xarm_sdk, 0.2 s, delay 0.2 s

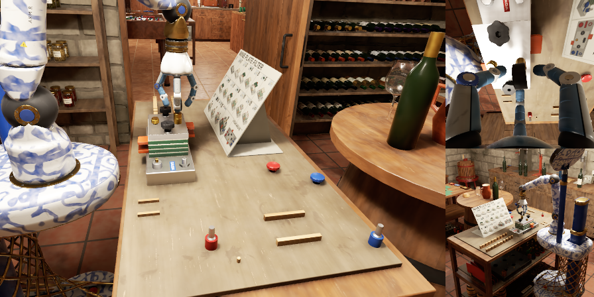R 404 97 186, -2 0 -100, 82 -58 -2, 50, tips 0 -34 146, 31 16 145, -26 16 145. Base. Camera 324 -760 479, 22 86 -45, 97 -23 4
arm.set_servo_cartesian([404.3, 97.2, 186.3, -179.1, 0.4, 54.7])
arm.set_gripper_position(302)
arm.move_thumb(0.0, -34.1, 145.8)
arm.move_index(30.9, 16.5, 145.3)
arm.move_middle(-26.0, 15.9, 145.5)
base.move(0.0, 0.0, 0.0)

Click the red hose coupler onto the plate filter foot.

arm.set_servo_cartesian([404.3, 97.3, 190.6, -179.1, 0.4, 54.7])
arm.set_gripper_position(344)
arm.move_thumb(0.0, -36.9, 146.2)
arm.move_index(32.0, 18.6, 146.8)
arm.move_middle(-31.2, 18.3, 147.0)
base.move(0.0, -0.1, 0.0)
